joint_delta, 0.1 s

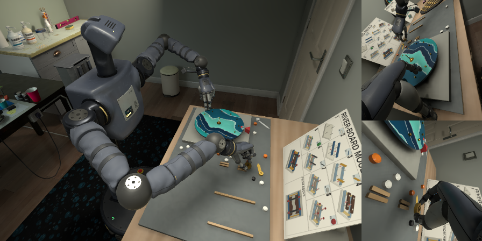R joints 84 32 -91 92 55 -41 -7, 663 -43 56, 54 -13 -83, 32 95 6, 12, tips 15 29 124, 15 66 125, 7 45 64, -10 42 57, -22 41 52. L joints 39 97 -45 126 115 -46 -39, 399 300 78, 5 -7 -100, -52 85 -9, 96, tips 15 12 123, 24 -105 125, 6 -106 125, -10 -40 66, -21 -39 60. Torso joints 638. Base. Camera 609 -623 742, -28 72 -64, 95 32 -5

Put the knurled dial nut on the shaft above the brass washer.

R508518509489624497456488t499505499i501494499m500500500r500500500l501500500 L500501500500501501499500t500499501i500500500m500500500r500500500l500500500 B500500500
